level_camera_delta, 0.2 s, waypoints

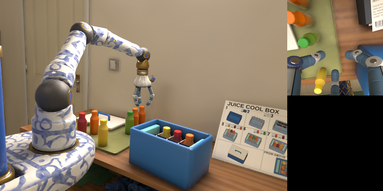R 8 277 1157, 3 100 3, 34 2 -94, 47, tips 0 -31 147, 27 16 147, -27 16 147. Base. Camera 493, 1 20 98, 100 -6 0

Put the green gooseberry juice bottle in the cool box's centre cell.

R467497542499500502501i500500500m500500500 B500500500
